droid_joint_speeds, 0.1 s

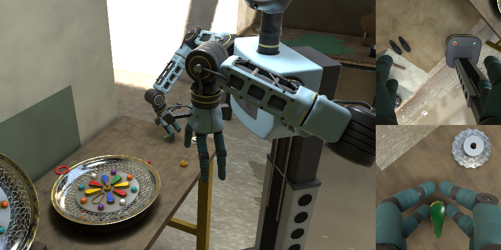R joints 52 84 -98 101 79 -71 -81, 229 -466 40, -41 -9 -91, -21 98 0, 2, tips 18 -10 129, 19 8 128, -19 17 131, -19 -19 131. L joints 161 74 -131 118 118 -107 131, 353 323 458, 0 0 -100, 0 -100 0, 112, tips 19 66 131, 19 -66 131, -19 -66 131, -19 66 131. Torso joints 807. Base. Camera 567 944 919, -24 -83 -50, -96 27 1

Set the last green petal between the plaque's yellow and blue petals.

[0.20, -0.24, 0.21, 0.20, 0.48, -0.23, 1.17, 1.00, 0.000, 0.016, -0.009, 0.000, -0.027, -0.008, 0.000, -0.024, -0.015, 0.000, 0.024, -0.010, -0.01, -0.01, 0.00, 0.00, 0.00, 0.01, 0.00, 0.00, 0.000, 0.000, 0.000, 0.000, 0.000, 0.000, 0.000, 0.000, 0.000, 0.000, 0.000, 0.000, 0.001, 0.000, 0.000, 0.00]
